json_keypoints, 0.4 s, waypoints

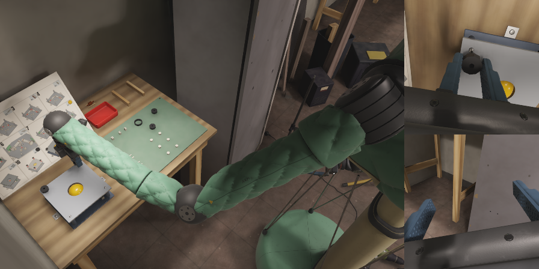R 243 -120 693, 80 58 -14, 59 -73 34, 110. L 781 728 958, 0 -1 -100, -100 -6 0, 26. Base. Camera -17 894 1983, 44 -45 -78, -69 -72 3
{"right": {"points": [147.0, -189.9, 710.2, 204.4, -72.6, 670.6, 281.5, -167.3, 715.2]}, "left": {"points": [781.4, 728.5, 1078.3, 757.8, 726.4, 958.4, 804.1, 729.0, 958.2]}, "base": [0.0, 0.0, 0.000]}

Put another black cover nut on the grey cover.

{"right": {"points": [147.1, -189.8, 710.3, 204.4, -72.5, 670.7, 281.6, -167.2, 715.3]}, "left": {"points": [781.8, 735.0, 1074.2, 771.2, 734.6, 954.3, 791.2, 736.2, 954.2]}}
